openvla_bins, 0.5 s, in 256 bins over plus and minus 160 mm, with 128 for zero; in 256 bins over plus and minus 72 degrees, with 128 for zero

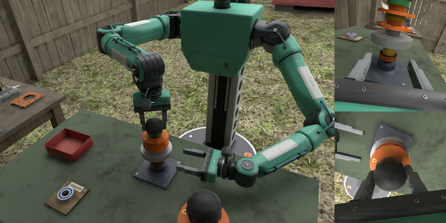R -43 47 826, 5 82 57, -99 9 -5, 56. L 55 165 868, -94 -15 30, 33 -55 77, 70. Base. Camera 715, -4 -82 -57

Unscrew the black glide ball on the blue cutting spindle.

128 128 129 130 169 157 168 128 128 128 128 128 128 162 128 128 128
